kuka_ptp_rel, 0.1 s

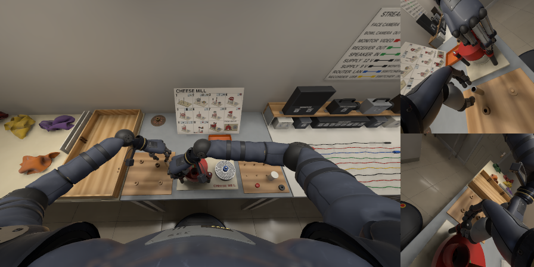R joints 51 19 -90 99 66 -48 -23, 342 95 987, 0 2 -100, -16 99 2, 19, tips 14 29 124, 23 61 124, 6 67 126, -11 42 56, -22 42 51. L joints 24 49 -48 95 82 -56 -57, 442 201 962, 0 0 -100, -18 98 0, 29, tips 15 -24 124, 24 -69 125, 7 -69 125, -10 -40 66, -21 -39 60. Torso joints 924. Base. Head 0 54. Camera 123 0 1625, 58 0 -81, 0 -100 0

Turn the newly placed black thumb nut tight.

R: PTP_REL {A1 0.05, A2 -0.02, A3 0.06, A4 -0.26, A5 0.31, A6 0.04, A7 -0.33}
R: GRIP(0.0)
R: SET_thumb({thumb_x -4.6, thumb_y -7.1, thumb_z 3.1})
R: SET_index({index_x 0.5, index_y 2.7, index_z 0.3})
R: SET_middle({middle_x 0.1, middle_y 5.9, middle_z 2.9})
L: PTP_REL {A1 0.07, A2 -0.09, A3 -0.02, A4 -0.12, A5 -0.01, A6 -0.05, A7 -0.02}
L: GRIP(29.5)
